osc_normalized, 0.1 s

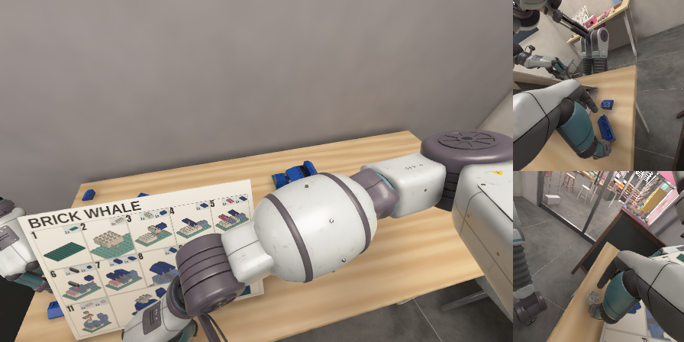R 242 190 56, -1 -1 -100, -47 88 0, 23, tips 21 28 153, 22 88 155, 9 54 93. L 310 538 55, 1 1 -100, 49 87 1, 47, tips 22 -12 153, 22 -104 155, 9 -54 93. Base. Head 11 46. Camera 226 15 595, 68 13 -72, 19 -98 0

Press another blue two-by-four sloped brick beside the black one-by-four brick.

[0.000, 0.000, 0.000, 0.000, 0.000, 0.000, 0.61, 0.000, 0.000, 0.000, 0.000, 0.000, 0.000, 0.000, 0.000, 0.000, 0.002, -0.002, -0.042, 0.000, 0.000, 0.000, 0.21, 0.000, 0.000, 0.000, 0.000, 0.000, 0.000, 0.000, 0.000, 0.000, 0.000, 0.000, 0.000, 0.000, 0.000]
